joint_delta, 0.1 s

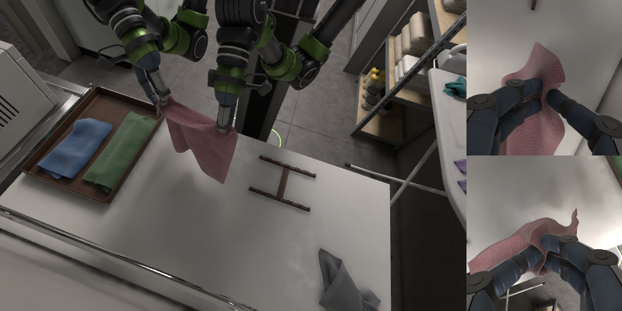R joints 11 21 122 55 -107 144, 546 -188 1211, 14 23 -96, -48 -83 -27, 0, tips 0 -11 145, 12 5 147, -12 5 146. L joints -37 25 115 -34 -98 -151, 547 -28 1193, 17 2 -98, 97 16 17, 2, tips 0 10 146, 12 -10 147, -12 -8 147. Torso joints 749. Base. Camera 859 59 1628, -48 -8 -87, -32 94 9

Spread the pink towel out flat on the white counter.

R500491498497506491500t500515493i500488494m500488494 L501493498501508505498t500482491i500514494m500513495 T517 B500500500
